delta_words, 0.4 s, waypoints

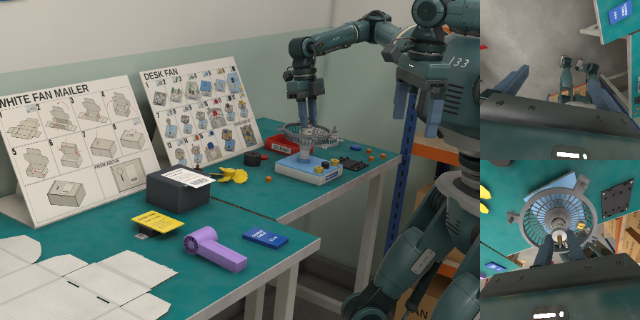R 236 527 1890, 18 97 -17, 72 -1 69, 27. L 355 335 1259, 0 100 0, -28 0 96, 110. Base. Camera 679, 3 33 94, 100 -8 0

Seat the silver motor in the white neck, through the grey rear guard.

R down 10 tipaway 0 close 27 B500500500
